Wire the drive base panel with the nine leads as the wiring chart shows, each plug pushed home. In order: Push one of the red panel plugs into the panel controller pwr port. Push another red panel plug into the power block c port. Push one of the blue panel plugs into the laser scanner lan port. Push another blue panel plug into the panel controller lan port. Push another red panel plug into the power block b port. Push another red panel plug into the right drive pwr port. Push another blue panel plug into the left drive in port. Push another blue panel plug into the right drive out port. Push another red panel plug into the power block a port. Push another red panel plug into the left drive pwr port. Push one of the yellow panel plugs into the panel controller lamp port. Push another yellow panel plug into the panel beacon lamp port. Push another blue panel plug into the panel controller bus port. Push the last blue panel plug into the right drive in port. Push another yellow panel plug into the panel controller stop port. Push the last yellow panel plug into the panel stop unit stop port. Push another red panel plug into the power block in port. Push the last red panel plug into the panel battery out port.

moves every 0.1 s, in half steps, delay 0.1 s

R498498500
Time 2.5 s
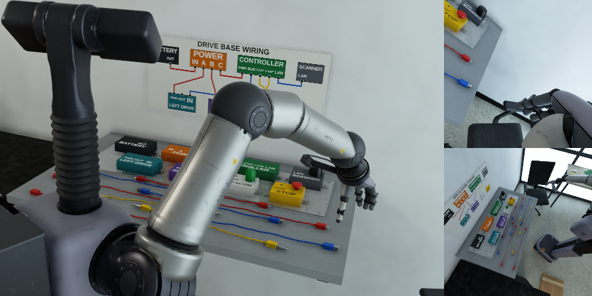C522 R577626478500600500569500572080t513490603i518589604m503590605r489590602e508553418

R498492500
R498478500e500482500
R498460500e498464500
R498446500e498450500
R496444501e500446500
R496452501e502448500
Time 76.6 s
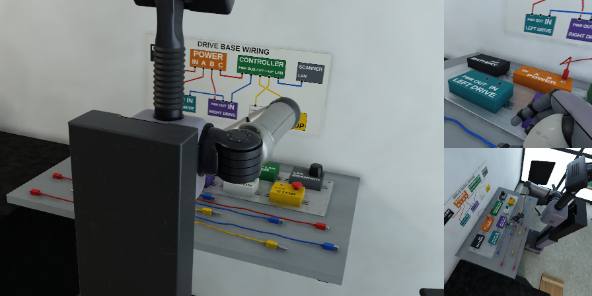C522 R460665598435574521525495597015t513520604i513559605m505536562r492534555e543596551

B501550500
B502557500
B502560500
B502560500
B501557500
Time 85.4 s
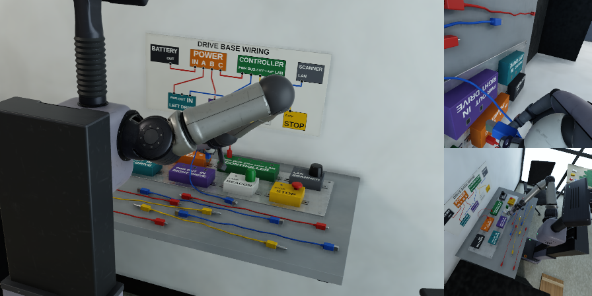C522 R501647597525565572406500533002t513528604i513549605m506538553r492536547e537572506

B489443499
B488438499
B488436499
B488437500
B488439500
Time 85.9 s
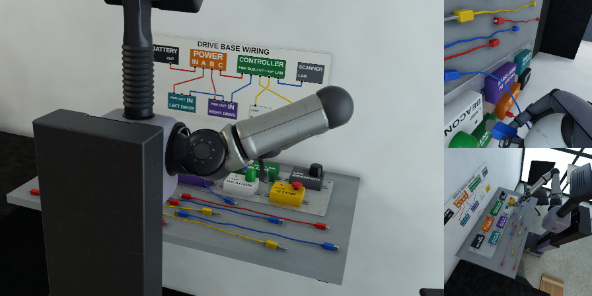C522 R528647581525564572406500533002t513528604i513549605m506538553r492536547e561572492

B489444499
B491450499
B492458499
B494468500
B496479500
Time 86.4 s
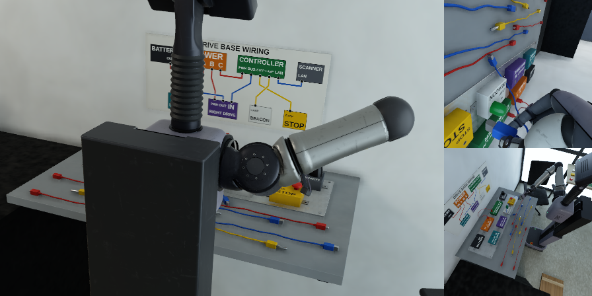C522 R553647567525564572406500533002t513528604i513549605m506538553r492536547e586571477

B498491500
hold
hold
hold
hold
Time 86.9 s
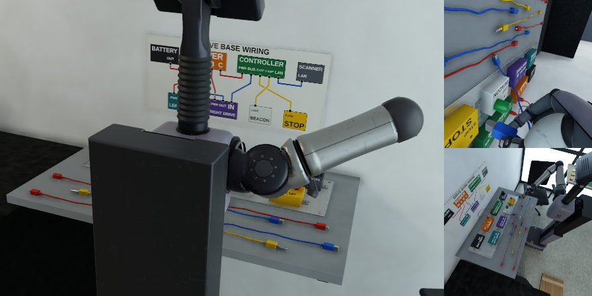C522 R555647565526565572406500533002t512528604i513549605m506538553r492536547e591571474

hold
hold
hold
R502500512
R508502527
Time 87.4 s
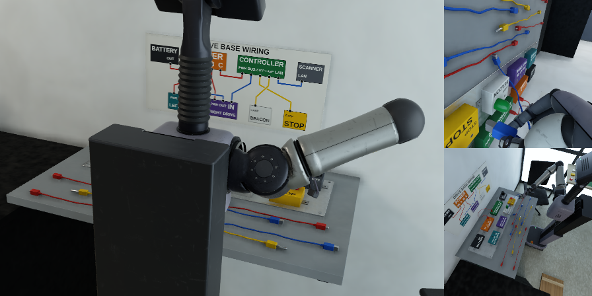C522 R555647565525564572406500533002t512528604i513549605m506538553r492536547e591572474

R517502553
R525506576
R534506607
R544508629
R551508647
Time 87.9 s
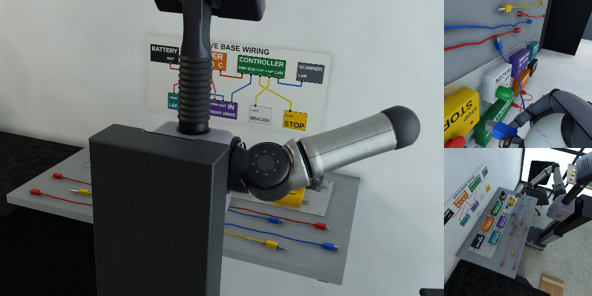C522 R560648579525565572406500533002t512528604i513549605m506538553r492536547e593577480

R557510656
R557514656
R553522651
R545530637503500501500
R538536618
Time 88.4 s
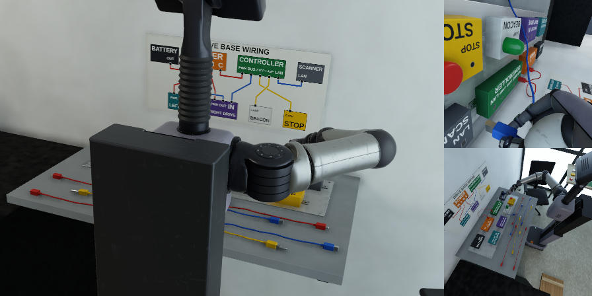C522 R571651609526565572406501533002t512528604i513549605m506538553r492536547e591597499

R529540592
R520540567
R511532541
R506524523i505474487
hold
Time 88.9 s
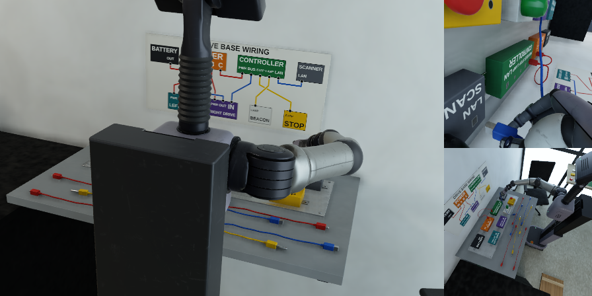C522 R576659625525565572406500533002t511528604i513549605m506538553r492536547e579610516

hold
hold
hold
hold
hold
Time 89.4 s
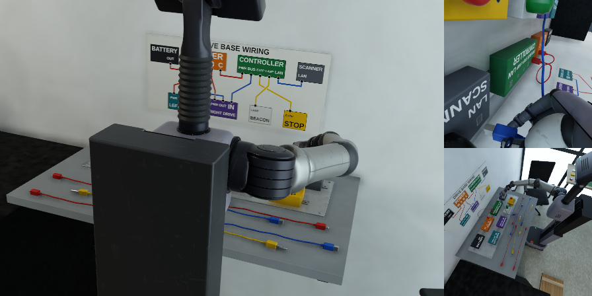C522 R577660626525564572406500533002t510529604i514549606m506538553r492536547e577612518

hold
R496496499
hold
hold
hold
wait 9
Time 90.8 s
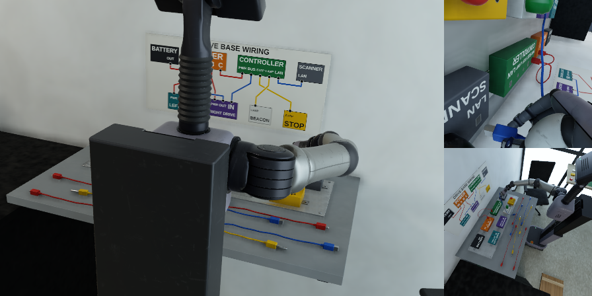C522 R577660626525564572406500533002t509529604i514549606m506538553r492536547e577612518

hold
R497500497503504508500
R499502496503508514500
R499504496505510519500
R499506498506512521500
R497506497506512523500
R499506496507512521500
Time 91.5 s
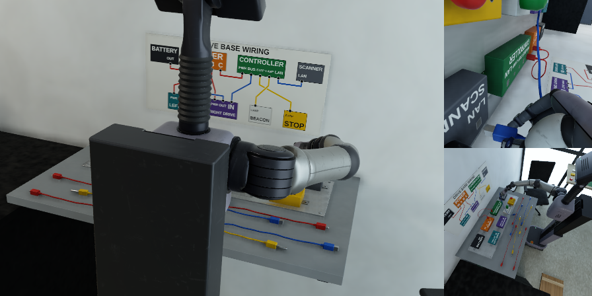C522 R577661626523565573408491537002t509529604i514549606m506538553r492536547e578614516

R499508496505508515500
R499510498
R497512499
R496512499
R497510499
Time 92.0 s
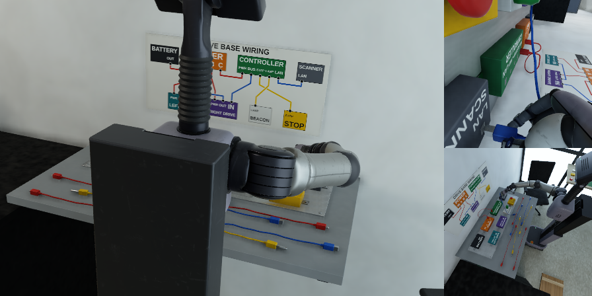C522 R577663626520565573411481542002t509529604i514549606m506538553r492536547e578618515

hold
hold
hold
hold
hold
hold
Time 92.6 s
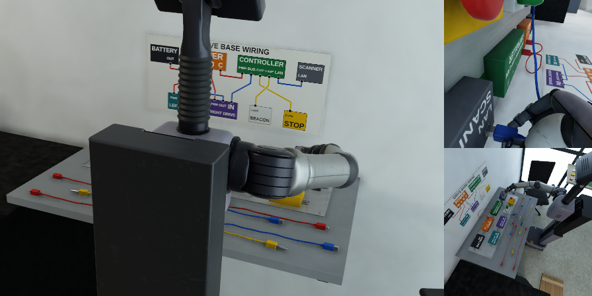C522 R576664626520565574411480542002t509529604i514549606m506538553r492536547e578619515

hold
R500506500t507528487i505471484
R502512499t508532484i506468481
R504518499t508532483i506467480
R506524498
R508528497t509532483
R508530497
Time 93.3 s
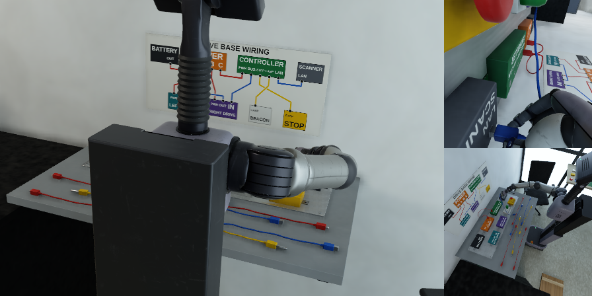C522 R577666626520564574411480541001t507530603i514550606m506538553r492536547e576620516

R508532499
R511536500
R511536500
R509530501
R505520502
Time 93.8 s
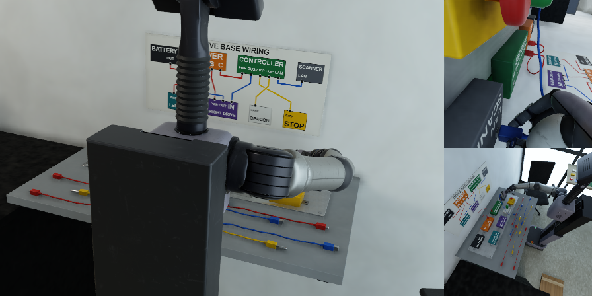C522 R577667625520564575411479541000t504533602i513551606m506538553r492536547e575622516

R501506502
R500504500
hold
hold
hold
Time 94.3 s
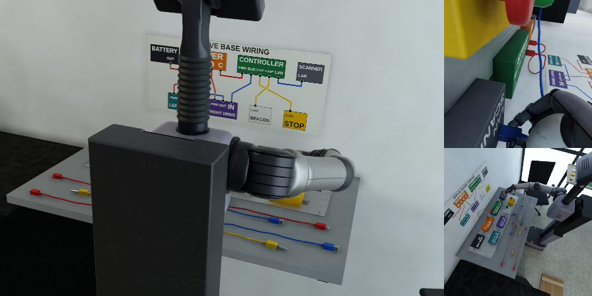C522 R577668625520564574411480541000t505532602i514551606m506538553r492536547e576621516

hold
R500498500
R498492501t508523490i504472486
R498490501t503508498i501490497
Rt499500500i500501500
Rt499499500i499502500
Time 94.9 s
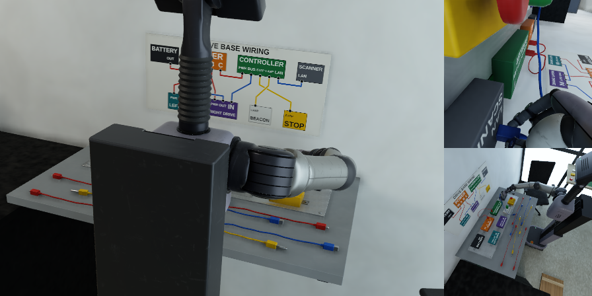C522 R577667625520565573411480542001t506531603i514551606m506538553r492536547e576621516

Rt499498499i499503499
R497494499t500497499i500504499
Rt504493500i500505499m500499504r500499504
Rt505494502i499503500m500498506
Rt506495502i499501500m500498506r500500505
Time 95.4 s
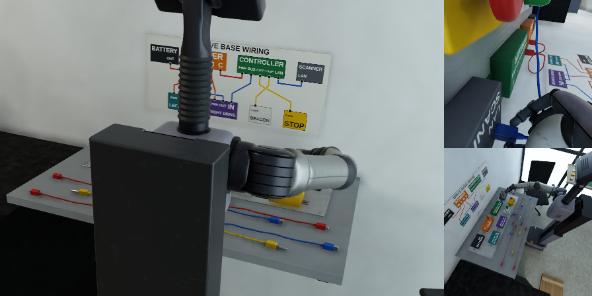C522 R577666626520565573411481542009t507525603i514557605m506537555r492535549e577620515

Ri499499500m500500505r500499505
R497496499m499501504
R497494499t502500500r500499503
hold
R495498491m500500501
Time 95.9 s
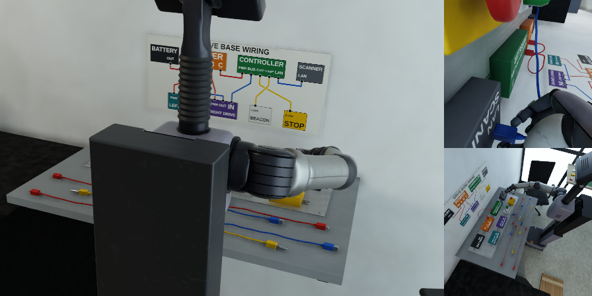C522 R577666626520565573411481542012t512522604i513557605m505536561r492534555e577620515

R493502481
R489496470500502500500
R488486460500506500500t500497500i500502500
R482472449500514500500
R477464442497522499500t500498500
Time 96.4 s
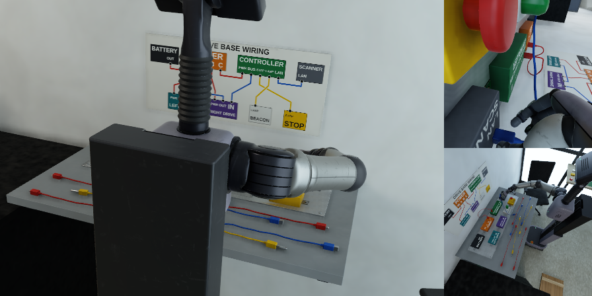C522 R575665620523565573412481544014t513520604i513559605m505536562r492534555e583617509

R472462440496532499500
R470464441496538499500
R474464439494548500500e493340505
R479464437492556501500
R487464435489564498500
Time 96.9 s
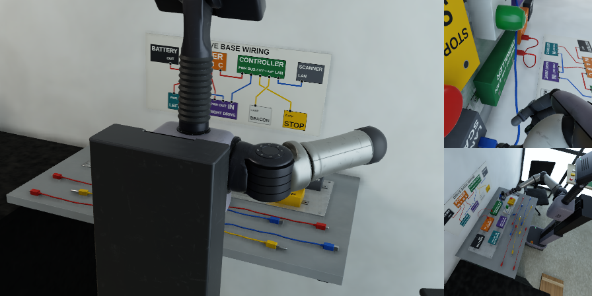C522 R569657609540567563427481566015t512520604i513559605m505536562r492534555e586591506

R487468435488568496500
R481472435488568496500
R472480436487568498500e430418536
R464486436487566500500e433442537
R457492439487566500500e433458539
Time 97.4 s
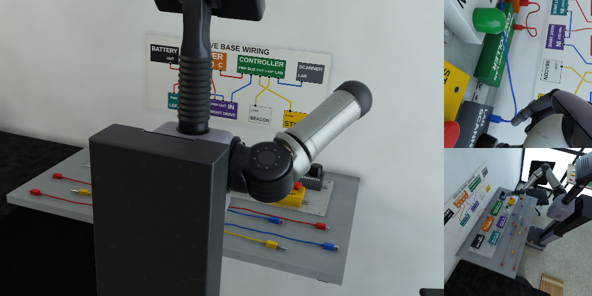C522 R567652597561570538460487590015t512520604i513559605m505536562r492534555e577573511

R451496441488566502500
R447498441488564502500
R445500443491564503500
R447502447491564505500
R447506453492564507500
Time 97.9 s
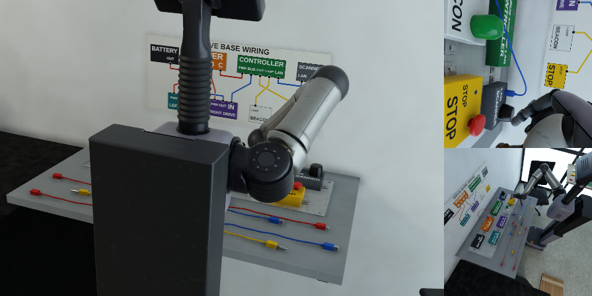C522 R559651584568573503503493600015t512520604i513559605m505536562r492534555e564566518

R449508459492564507500
R452512466492564507500
R454514474495564508500e461536540
R456518480495564508500e467542538
R457518481496564508500
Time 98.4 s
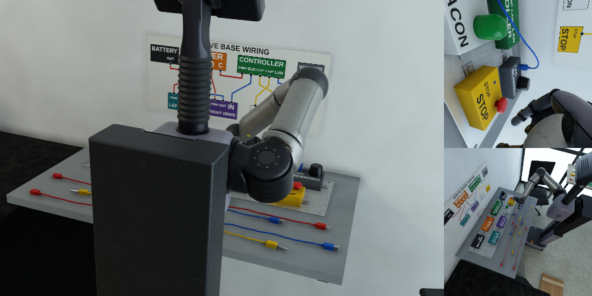C522 R549654576558576471546498589015t512520604i513559605m505536562r492534555e554570526

R458520483497564510500
R458520483497564510500
R460520483499562509500
R462518484499562509500
R467516484501556508500
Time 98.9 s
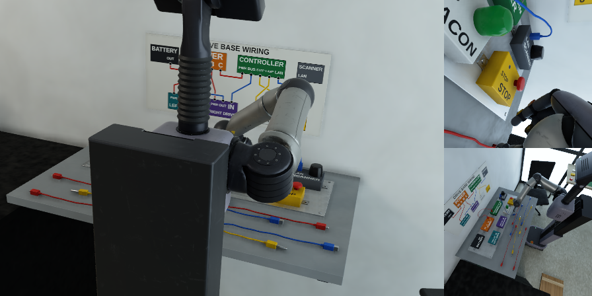C522 R541658572536578449579503561015t512520604i513559605m505536562r492534555e549578532

R471514485501550508500
R476512487502540506500
R481508490501530504500
R487506494501518502500
hold
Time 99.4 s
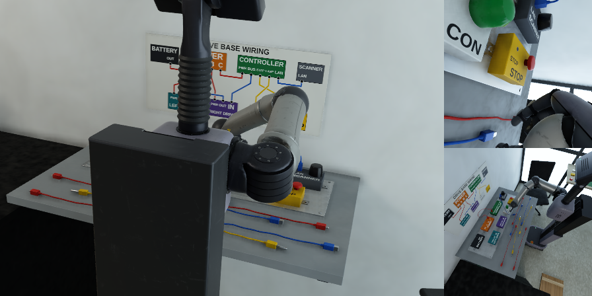C522 R535661569515580442594507535015t512520604i513559605m505536562r492534555e546584535

R497500499500504500500
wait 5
R499500498
hold
hold
hold
B501501500
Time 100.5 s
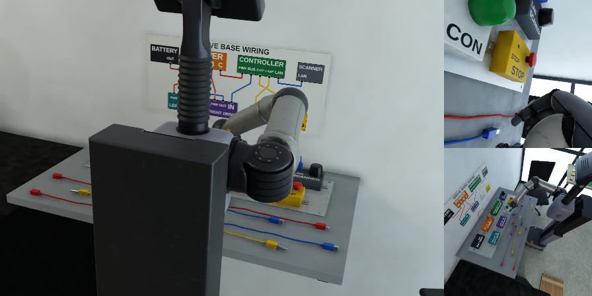C522 R535661569514580441594507532015t512520604i513559605m505536562r492534555e546585535

B504509500
B510523500
B516537500
B520545501
B521548501
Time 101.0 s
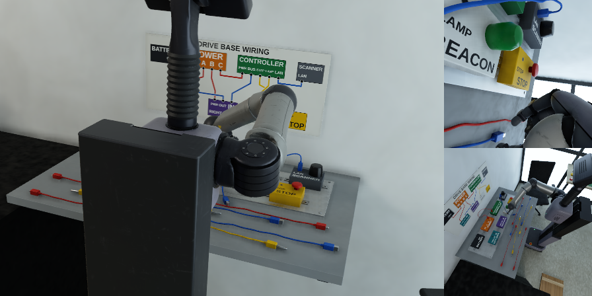C522 R526661577514580442594507532015t512520604i513559605m505536562r492534555e539585542

B520545500
B517537500
B511524500
hold
hold
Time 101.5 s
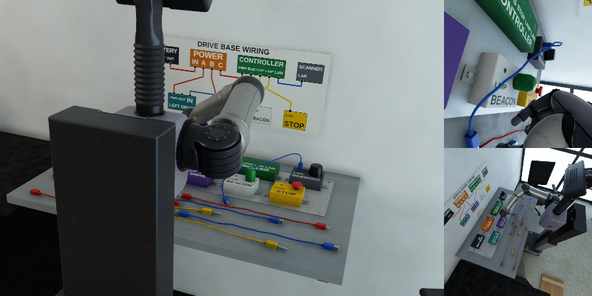C522 R509661593514580441594507532015t512520604i513559605m505536562r492534555e522585558

hold
hold
hold
hold
hold
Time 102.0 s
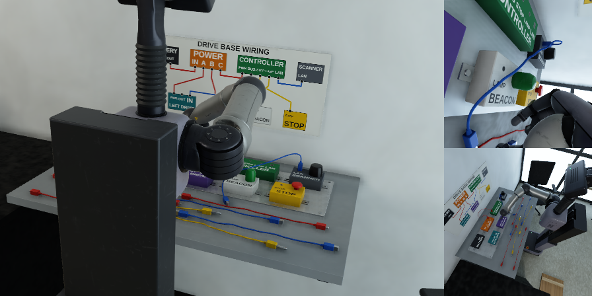C522 R510661592514580441594507532015t512520604i513559605m505536562r492534555e522585558

hold
hold
hold
R500508494t500501500i500499500
R500518487t501507499i501493499m500500499r500500499
R503536478499500498500t500502500i500498500m500501500r499500500
